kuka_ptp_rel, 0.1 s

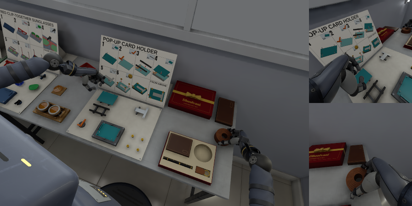R joints 19 54 -20 84 78 -40 26, 600 -362 31, 18 61 -77, 96 -26 1, 57, tips 15 -4 125, 15 93 127, 6 43 73, -10 41 65, -21 39 58. L joints 65 79 -73 105 106 -45 4, 501 301 140, -14 -41 -90, -94 34 0, 9, tips 17 -30 107, 17 -64 108, 7 -43 74, -10 -40 66, -22 -39 59. Torso joints 689. Base. Camera 135 -165 785, 53 22 -82, 44 -90 4

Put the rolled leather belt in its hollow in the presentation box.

R: GRIP(39.8)
R: SET_middle({middle_x 0.0, middle_y 0.1, middle_z -1.3})
R: SET_ring({ring_x 0.0, ring_y 0.0, ring_z -1.2})
L: GRIP(8.9)
